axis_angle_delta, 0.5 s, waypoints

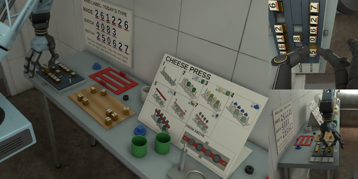R 501 431 71, -5 0 -100, -100 3 5, 12, tips 0 -19 175, 30 96 176, 0 16 177, -30 94 176. Camera -25 -728 735, 59 58 -56, 71 -71 1

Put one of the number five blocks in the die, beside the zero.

position: -0.1 -0.1 -1.9; rotation: 0.20 -0.10 0.98 0.4; gripper: 0.0; thumb: 0.0 2.4 -1.1; index: 0.0 0.0 0.0; middle: 0.0 -3.6 -2.0; ring: 0.0 0.0 0.0
